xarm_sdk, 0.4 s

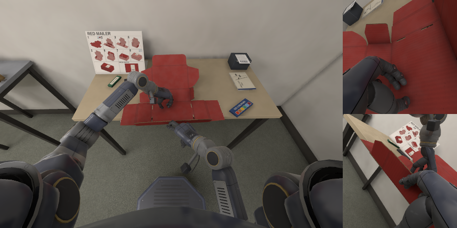R 347 -23 786, 32 25 -91, 72 56 41, 96, tips 15 -12 123, 23 104 125, 7 103 125, -10 40 66, -21 39 59. L 535 35 778, -1 3 -100, -41 91 3, 20, tips 15 -29 124, 24 -65 126, 6 -64 125, -10 -40 66, -21 -39 59. Base. Head 0 55. Camera 101 1 1318, 57 0 -82, 0 -100 0
right.set_servo_cartesian([347.1, -22.7, 786.1, 155.8, -0.1, 127.7])
right.set_gripper_position(850)
right.move_thumb(15.1, -12.3, 122.8)
right.move_index(23.5, 104.5, 124.7)
right.move_middle(6.8, 103.4, 125.4)
right.move_ring(-9.8, 40.1, 66.0)
right.move_little(-20.9, 39.4, 59.3)
left.set_servo_cartesian([535.2, 34.5, 778.4, 178.3, 0.2, -155.7])
left.set_gripper_position(179)
left.move_thumb(15.3, -28.9, 124.5)
left.move_index(23.8, -64.6, 125.9)
left.move_middle(6.4, -63.7, 124.8)
left.move_ring(-10.0, -39.7, 65.9)
left.move_little(-21.3, -39.0, 59.2)
base.move(0.0, 0.0, 0.0)
head.move(-0.1, 55.1)

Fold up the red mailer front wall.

right.set_servo_cartesian([408.1, -19.0, 799.4, 166.5, 0.0, 124.0])
right.move_thumb(15.1, -12.4, 122.7)
right.move_index(23.6, 106.2, 123.9)
right.move_middle(6.8, 111.8, 123.6)
right.move_ring(-9.9, 40.0, 65.4)
right.move_little(-20.6, 39.4, 59.4)
left.set_servo_cartesian([533.3, 35.4, 767.1, 177.0, 0.1, -155.8])
left.set_gripper_position(225)
left.move_thumb(15.1, -29.3, 124.2)
left.move_index(25.5, -73.7, 127.8)
left.move_middle(6.4, -63.7, 125.3)
left.move_ring(-10.0, -39.9, 65.9)
left.move_little(-21.4, -39.0, 59.5)
base.move(0.0, 0.1, 0.0)
